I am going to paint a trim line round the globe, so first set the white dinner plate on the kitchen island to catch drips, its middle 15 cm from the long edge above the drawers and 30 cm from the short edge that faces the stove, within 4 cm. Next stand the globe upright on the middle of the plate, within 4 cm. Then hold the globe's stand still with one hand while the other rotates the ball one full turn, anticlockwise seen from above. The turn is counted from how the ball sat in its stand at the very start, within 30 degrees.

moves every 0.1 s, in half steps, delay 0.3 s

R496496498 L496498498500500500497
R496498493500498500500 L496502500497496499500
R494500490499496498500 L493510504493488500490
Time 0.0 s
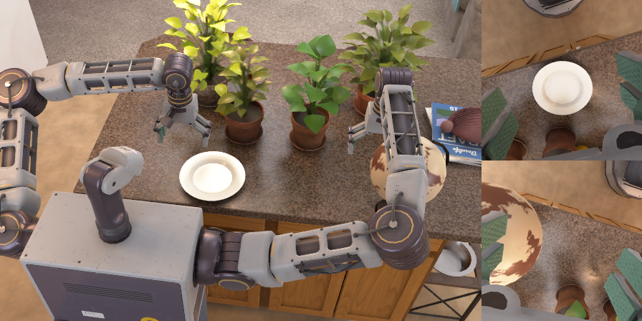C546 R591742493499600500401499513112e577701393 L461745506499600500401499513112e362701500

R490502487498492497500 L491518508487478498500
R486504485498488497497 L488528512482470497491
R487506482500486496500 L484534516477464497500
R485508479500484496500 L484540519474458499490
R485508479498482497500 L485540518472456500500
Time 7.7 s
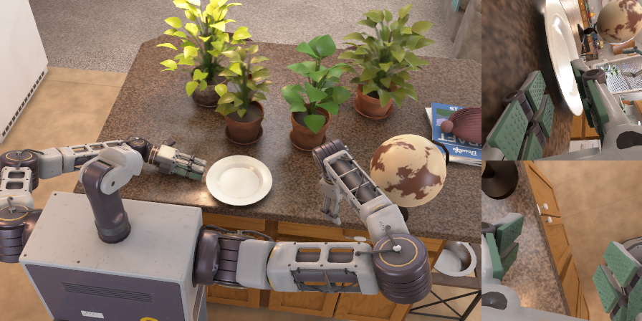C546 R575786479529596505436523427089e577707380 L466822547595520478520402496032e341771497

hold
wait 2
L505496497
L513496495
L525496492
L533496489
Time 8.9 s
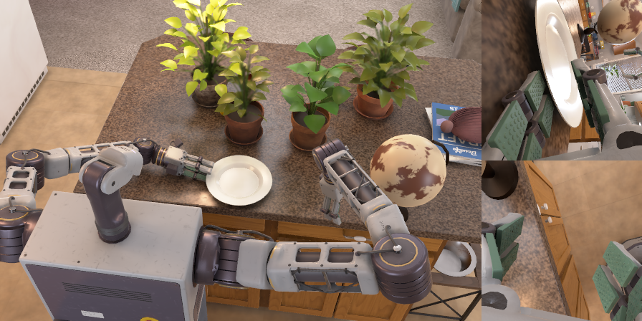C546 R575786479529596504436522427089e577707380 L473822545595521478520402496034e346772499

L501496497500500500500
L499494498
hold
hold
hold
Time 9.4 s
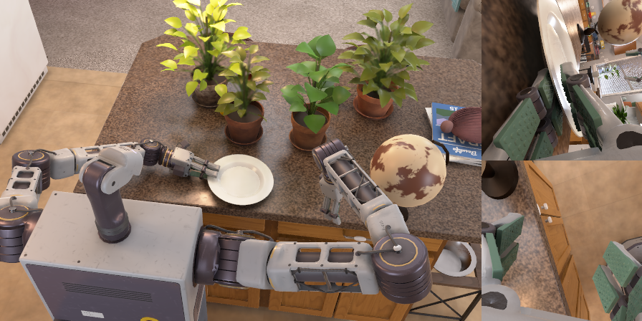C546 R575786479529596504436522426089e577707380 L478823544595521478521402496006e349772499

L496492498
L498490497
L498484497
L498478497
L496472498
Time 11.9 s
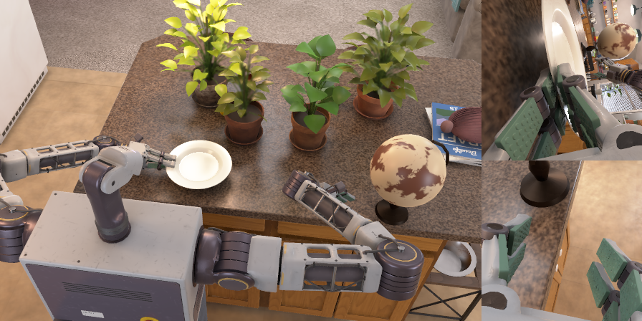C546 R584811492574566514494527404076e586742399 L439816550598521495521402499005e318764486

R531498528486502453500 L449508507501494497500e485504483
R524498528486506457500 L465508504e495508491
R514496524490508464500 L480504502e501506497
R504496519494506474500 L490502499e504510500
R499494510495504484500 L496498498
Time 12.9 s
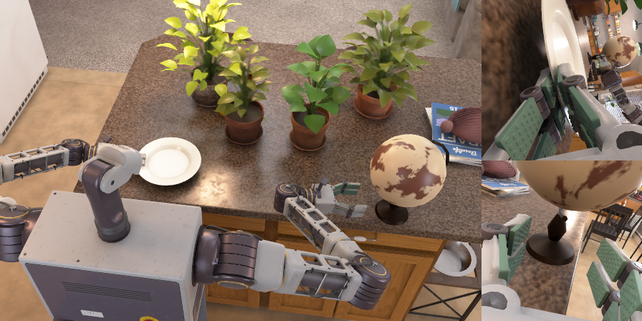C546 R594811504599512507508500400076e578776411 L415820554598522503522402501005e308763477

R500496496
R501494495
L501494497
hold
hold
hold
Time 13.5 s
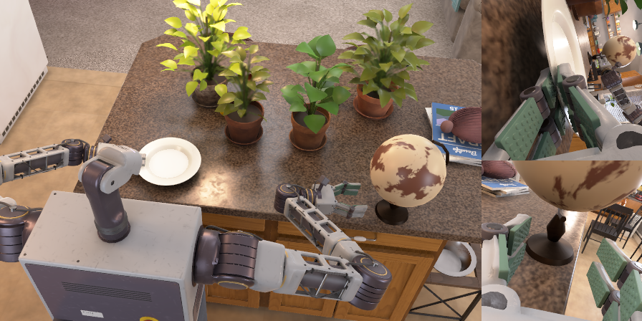C546 R595810504599512508508500400076e578776411 L415820554598522503522402501005e308763477

L499496498
L499500498
L498504497
L498506497
L499504498
L499504498
L501504497
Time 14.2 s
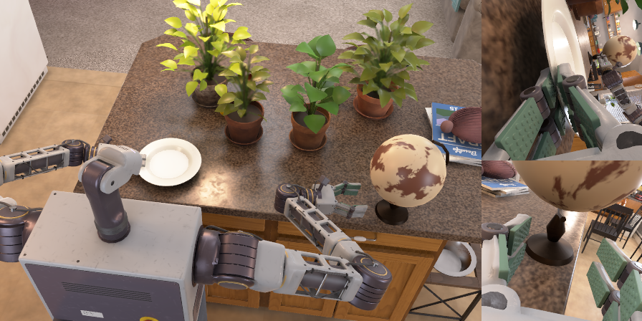C546 R595810504599512508508500400076e578776411 L415821554598522503522402501005e308763477

L501506497
L499504498
L498504497
L498506497
L498494497
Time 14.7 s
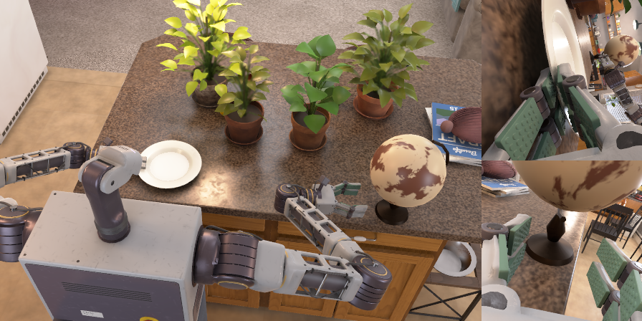C546 R594810504599512508508500400076e578776411 L415824554598522503522402501005e309765478

hold
L499494498
hold
hold
hold
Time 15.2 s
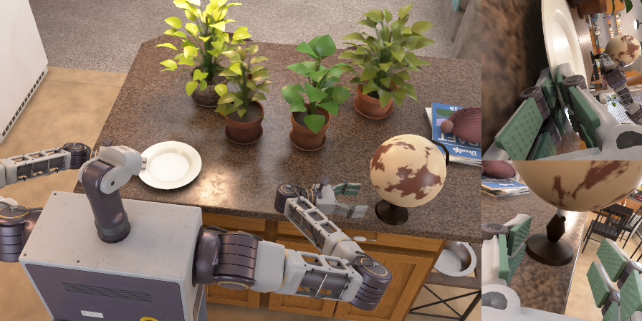C546 R595810504599512508508500400076e578776411 L415825554597522503522402501005e309765478

L499494498502500499510
L499492498502500499518
L499490498501500495500
L498492497500500493518
L498498497
L498504497499500498500
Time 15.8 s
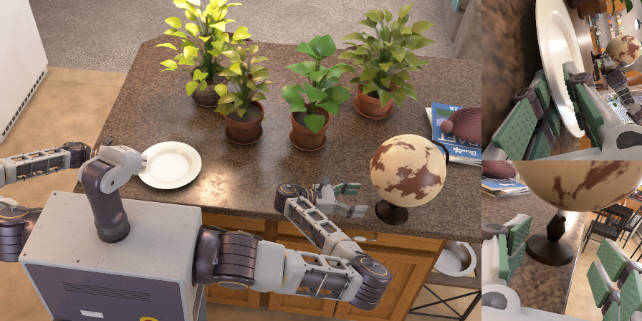C546 R594810504599512508508500400076e578776411 L415823554597522504522402500022e309765478

L489506497
L476506496
L455506494
L439504495
L431496494
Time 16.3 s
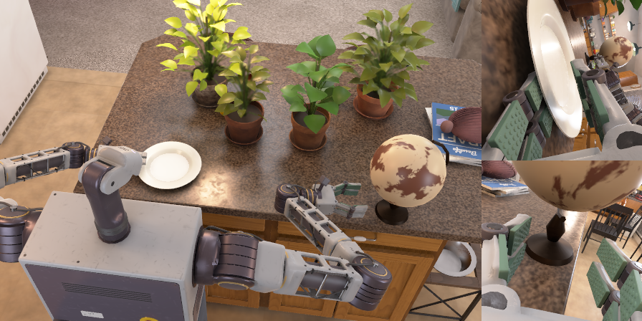C546 R595810504599512508508500400076e578776411 L414822554598519503519402500033e309766477

L434486495
L450470495
L467462496
L485474498
L496488498
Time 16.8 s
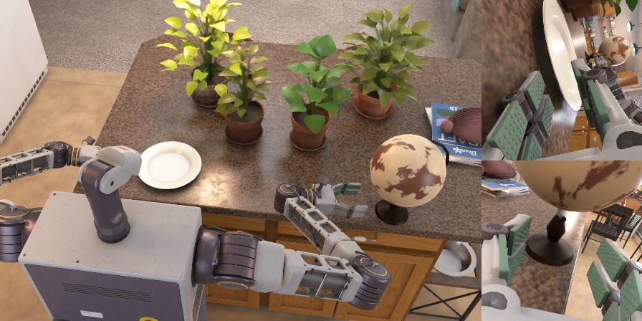C546 R594810504599512508508500400076e578776411 L399820554598519504519402500034e304763472

hold
hold
hold
hold
hold
L498500497
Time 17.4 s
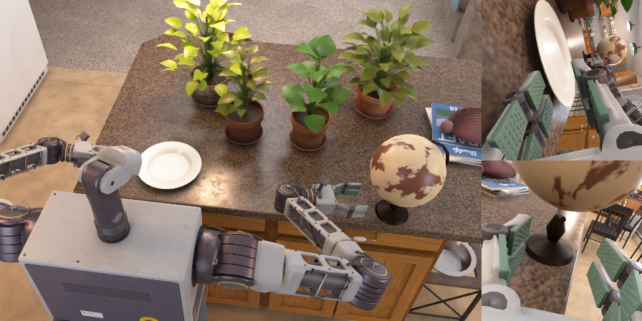C546 R594810504599512508508500400076e578776411 L396816554598519504519402500034e301760470

hold
hold
hold
R512500497499494503500 L506482499502504503505
R526504496500488504500 L511464498506508506515
R550510494500480507500 L516444495509514511500
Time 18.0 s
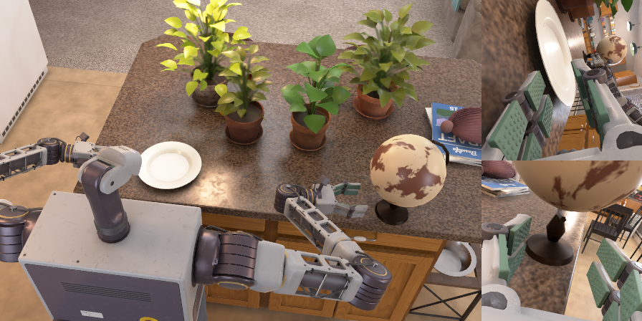C546 R594810504599512508508500400076e578776411 L396816553598519504519402500034e301760470

R566518493497474511500 L519432493511518514512e504464519
R572518496497474511500 L524418493513520518500
R568516501499476510500 L523412491513522522516
R560514506499484505500 L524408490514522524500
R553512510498494504500 L523408488514520524516
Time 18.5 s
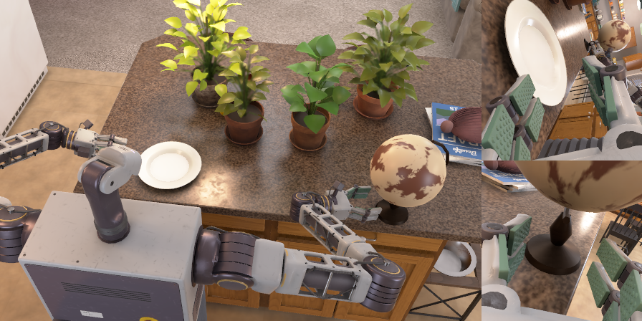C546 R606814503595518523524500403076e583764404 L400804553596528494527404491061e301755472

R548510513499498503500 L524408490514518524500
R543506514 L527408491514518524516
R531504509e498512504 L528408493515516526500e526450531
R519502505500500500460 L528408493516514527516e532442534
R507500500500500500460 L527408495516512527500
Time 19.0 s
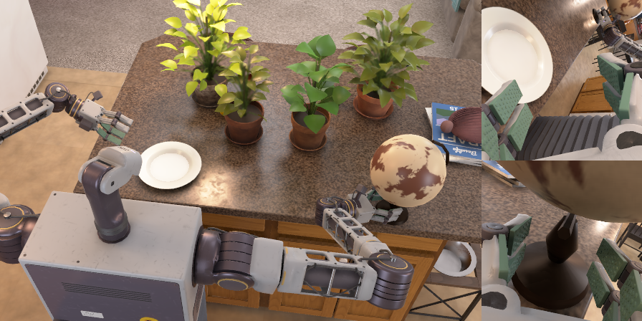C546 R622818506592523532533500406076e585755401 L407780551585550482545415472087e303743476

R501498497500500500460 L527410498516510527508
R499494498500500500460 L529410501516508527500
R497496499500500500460 L530410503516506527500
R498502497500500500490 L533412508516504530500
R498502497500500500490 L533414513516502530500
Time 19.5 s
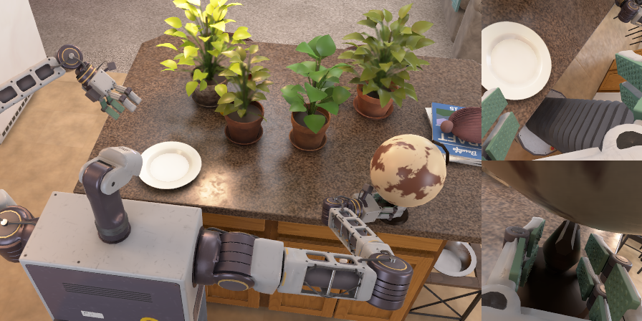C546 R626819507592522532533500406041e585757401 L415756550566573483560435454112e310729483

R498498497500500500490 L533416520516500530500e576426527
R498494497 L532418525515496528500
R498488497 L532422525514494527500
R498482497 L526434524513494525500
R496480498 L518448519511494519500
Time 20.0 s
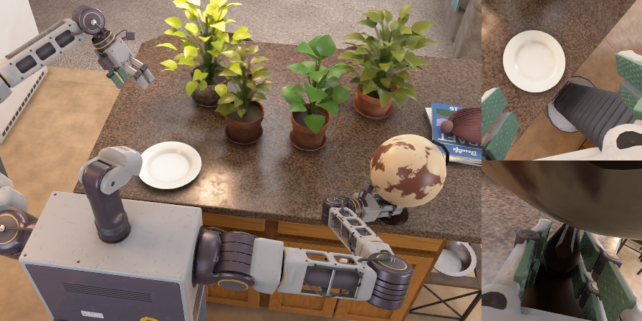C546 R626819507592522532533500406035e585756401 L424732554542590494574462445112e327711491

L510462513507494512500
L500480504
hold
R497490499 L496498498
hold
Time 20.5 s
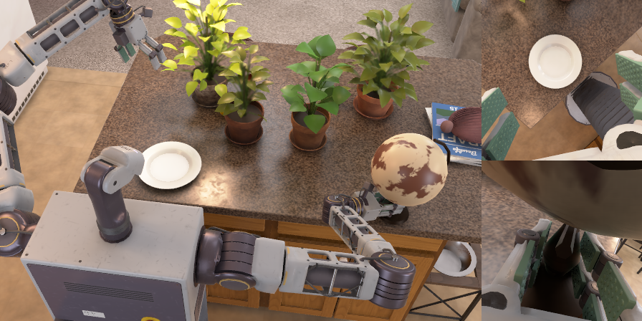C546 R626817507592523532533500406035e585754401 L431718560525597504583481447112e346697494

hold
hold
hold
R495490496
hold
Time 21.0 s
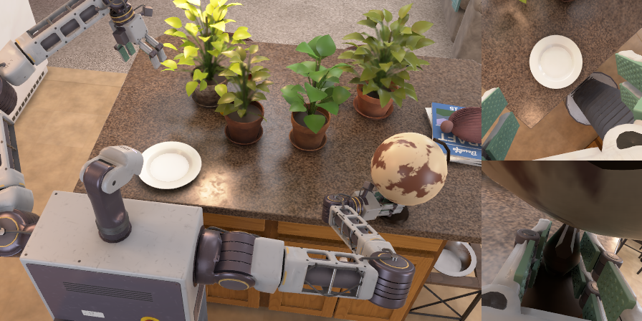C546 R626817507592523532533500406035e585754401 L431718561525597504582481447112e346697494

R496492498
hold
hold
R496490498501500497500
R493486497502498496500
R485482498502496496500
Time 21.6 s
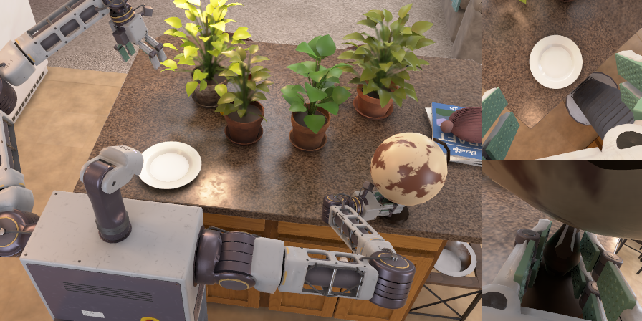C546 R626816507592523532533500406035e585754401 L430718561525597504582480447112e346697494

R474478499501492495500
R459474501501486495500
R446472500503480493500
R431472502503476493500
R418476503503472493500
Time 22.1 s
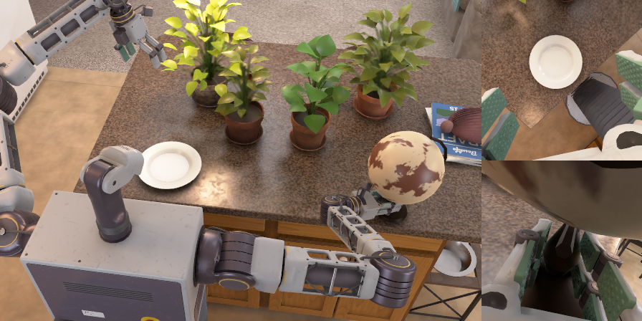C546 R623814508591520535536500407035e586752400 L431718561525597504582480447112e346697494

R409480503502468496500
R403484505502464496500
R402488507502464496500
R402492507501464497500
R400492508500462500500
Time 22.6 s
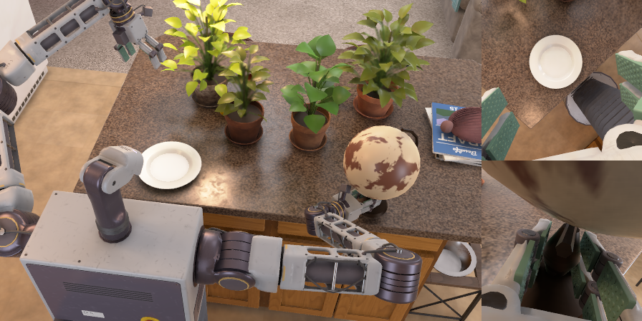C546 R604809509581515557558500418035e586743398 L430718560525597504582480447112e346697494

R398494509500462500500
R399494511502464499500
R401494513502464499500
R402494515500462500500
R400494516500462500500
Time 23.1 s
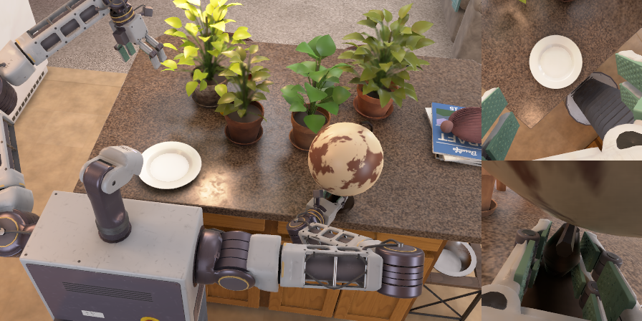C546 R577808511556514581582499443035e586737397 L431718561525597504582480447112e346697494

R401492517500464500500
R401494517501464502500
R402494519503462501500
R400494520502462499500
R401492522500462500500
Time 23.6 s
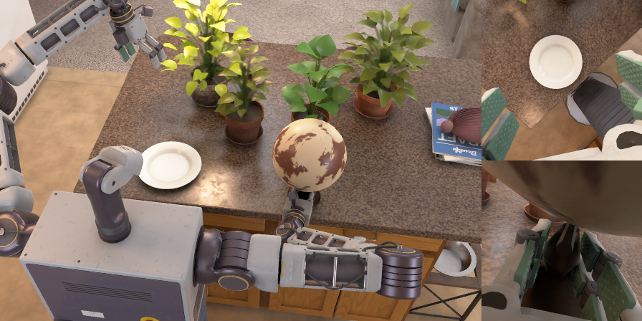C546 R551808516526515595597499474035e586740397 L430718561525597504582480447112e346697494

R400492525501462502500
R402494526503464501500
R402494526500464500500
R402492526500462500500
R402492526501462502500
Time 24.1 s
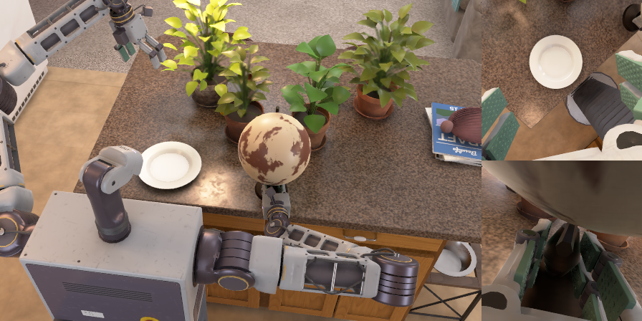C546 R525808522491515599600500509035e586749398 L430718561525597504582480447112e346697494

R403494528501464502500
R402494531500464500500
R401492533500462500500
R401490533501462502500
R400492536501464502500
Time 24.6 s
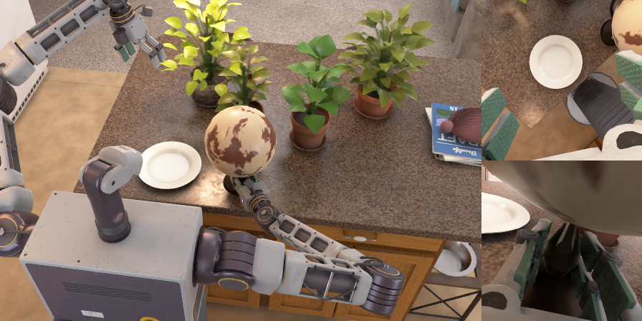C546 R499809530458515590591500542035e582767403 L430718561525597504582481447112e346697494

R400492536500464500500
R401490538500464500500e445558579
R401490538500464500500e435560578
R405494536499466498500e432548585
R409492536499466498500e431534588
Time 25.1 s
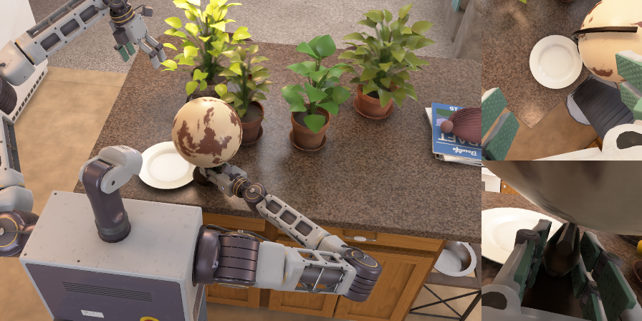C546 R473809540430515570570500571035e574781421 L430718561525597504582481447112e346697494

R423500532499472498500e436522580
R435504527498478497500
R450508518498484497500 L500496496501500502500
R467508511498488497500
R484510505498494497500
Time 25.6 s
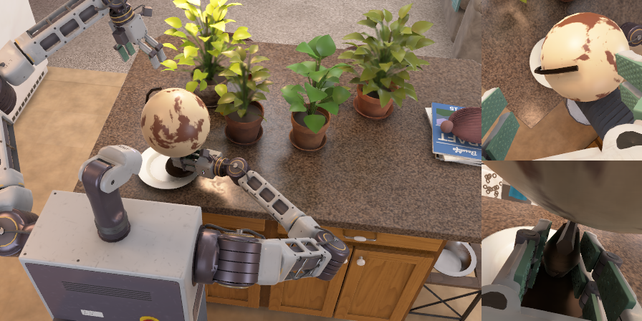C546 R449810550412518544545499590035e558792442 L430718561525597504582480447112e346697494

R494508501499498498500
R496508498499498498500
R498502497
L498498497
hold
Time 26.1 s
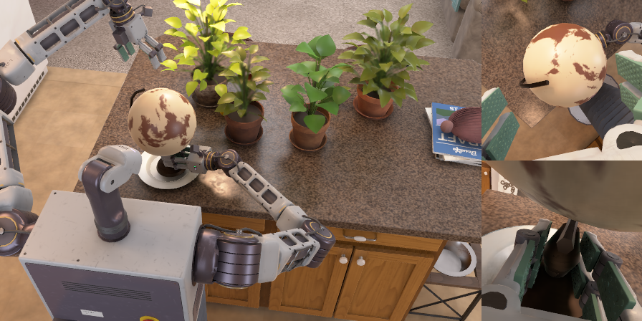C546 R442814554409522535536500593035e551792450 L430718561525597504583481447112e346696494

hold
hold
R502496496
R505496497501500502500
R507496496
R507498496
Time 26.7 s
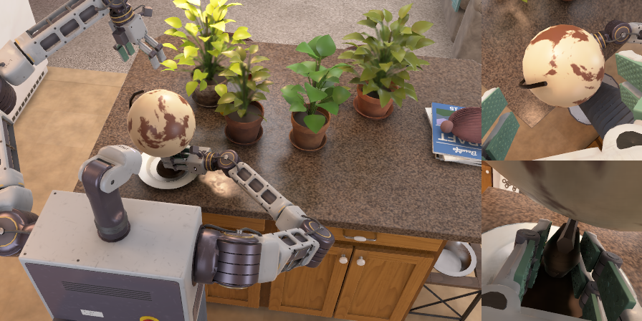C546 R441815554409523534535500594035e550792451 L430718561525597504583481447112e346697494

R507498496
R507498496
R507500496
R504504495
R499494498500500500500
